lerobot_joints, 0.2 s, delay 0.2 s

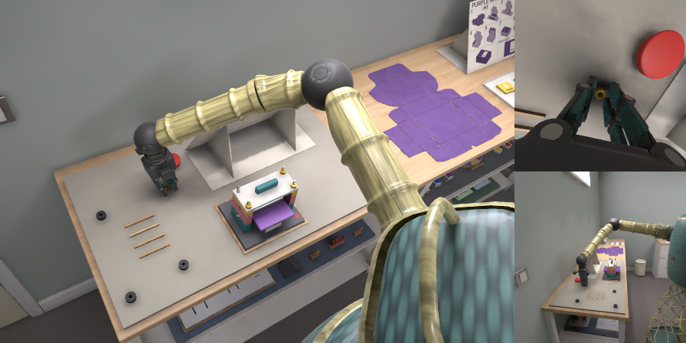R joints 102 23 52 83 -77 -65 58, 839 -122 33, -1 -13 -99, -7 -99 13, 23. Torso joints 729. Base. Camera 130 248 1097, 43 -46 -78, -65 -76 10
{"j1.pos": 102.4, "j2.pos": 22.9, "j3.pos": 51.6, "j4.pos": 83.2, "j5.pos": -76.9, "j6.pos": -65.1, "j7.pos": 57.9, "grip.pos": 20, "t1.pos": 728.8, "forward.pos": 0.0, "left.pos": 0.0, "turn_left.pos": 0.0}

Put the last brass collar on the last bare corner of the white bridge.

{"j1.pos": 102.2, "j2.pos": 22.9, "j3.pos": 51.5, "j4.pos": 83.1, "j5.pos": -76.9, "j6.pos": -64.8, "j7.pos": 57.8, "grip.pos": 0, "t1.pos": 728.7, "forward.pos": 0.0, "left.pos": 0.0, "turn_left.pos": 0.0}
